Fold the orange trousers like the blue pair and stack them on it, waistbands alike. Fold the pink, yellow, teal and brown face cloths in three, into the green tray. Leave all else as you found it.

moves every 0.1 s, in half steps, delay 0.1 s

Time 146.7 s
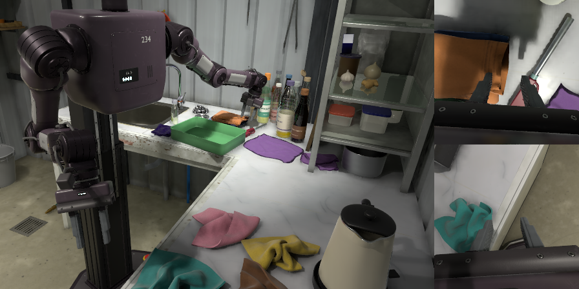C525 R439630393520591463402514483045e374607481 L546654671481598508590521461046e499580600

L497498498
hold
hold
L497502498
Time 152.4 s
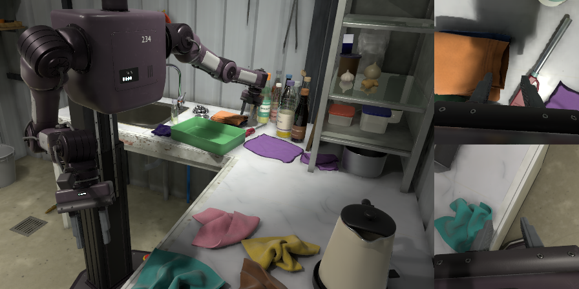C525 R438630393520591463402514483045e374607481 L544650672481598508590521461046e507576597

L463470486500510487500e459564481
L455468483499512484500e448564482
L455466483500510487500e443552489
L457468484500510487500e442544493
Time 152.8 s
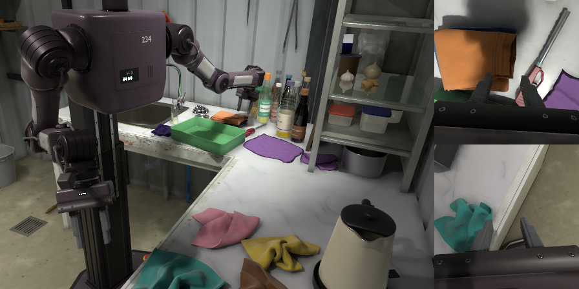C525 R438630393520591463402514483045e374606481 L537643669491599509588512455046e496590593

L458468483498510486500e444536494
L458468483498510486500e446530494
L460470487500510487500e452522496
L473482492501506493500e473510499
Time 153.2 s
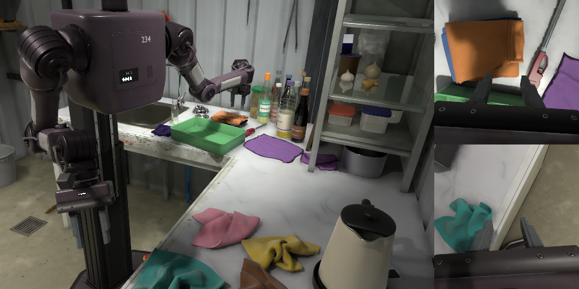C525 R438630393520591463402514483045e374607481 L529636665502600510585503448046e483597591

L490494497500502497500
hold
hold
R498498499 L498496499
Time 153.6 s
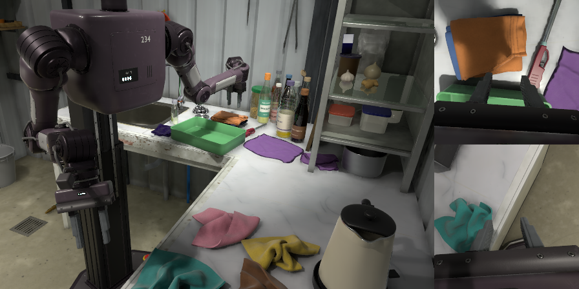C525 R438630393520591463402514483045e373606480 L527635665505599510584501446046e482597591

R497490498e498492499 L497488498e500490503
R497476498e497476498 L497474498e502476501
R497462500e497462498 L497460500e502462501
R498500499e494494498 L498498499e505496496
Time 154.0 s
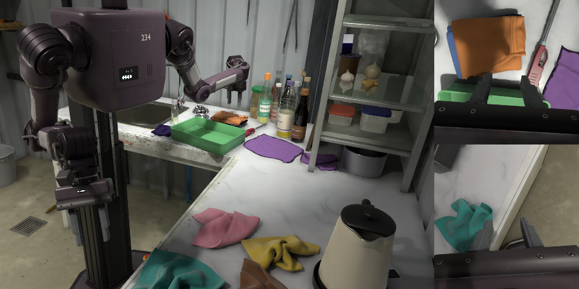C525 R438626393520591463402514483045e374602480 L527631664505599510584501446046e482592592

R497520498e497518498 Le503518500
hold
hold
hold
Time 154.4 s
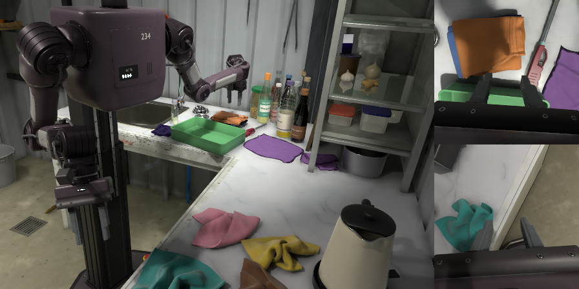C525 R439627393520591463402514483045e374604480 L527632664505599510585501447046e482595592

L497500500501500498500
L505502504509502495500
L515504509520502490500
L520504510524504488500
